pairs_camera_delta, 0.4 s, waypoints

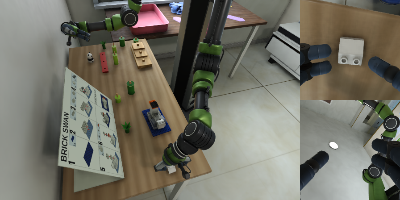R -349 -324 836, 70 46 -55, 62 0 79, 57, tips 0 -38 145, 12 37 146, -12 37 147. L 87 272 681, -1 64 77, -94 26 -23, 44, tips 0 31 129, 12 -30 131, -12 -30 130. Base. Camera 1464, 2 -65 -76

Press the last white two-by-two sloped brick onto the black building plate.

R: position x=+0 y=+0 z=+0 rotation rx=-0.1 ry=+0.0 rz=+0.0 grip=+1 thumb thumb_x=+0 thumb_y=+0 thumb_z=+0 index index_x=+0 index_y=+1 index_z=+0 middle middle_x=+0 middle_y=+0 middle_z=+0 | L: position x=-1 y=+9 z=+11 rotation rx=-0.1 ry=+0.0 rz=+0.0 grip=-1 thumb thumb_x=+0 thumb_y=+0 thumb_z=+0 index index_x=+0 index_y=-1 index_z=+0 middle middle_x=+0 middle_y=+0 middle_z=+0 | base forward=+0 left=+0 turn_left=+0.0
